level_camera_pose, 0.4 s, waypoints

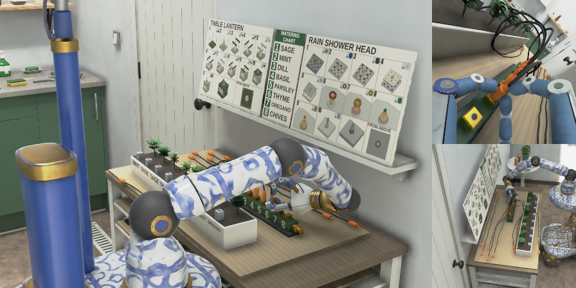R 163 692 1579, -79 23 57, 54 -19 82, 17, tips 0 -19 132, 13 9 131, -11 10 130. Base. Camera 1623, 0 31 95, 100 0 0
R541673645421523557554481582017t500500500i500500500m500500500 B500500500

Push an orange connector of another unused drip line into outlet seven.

R541672644421522557555482582030t500496501i508502503m491502503
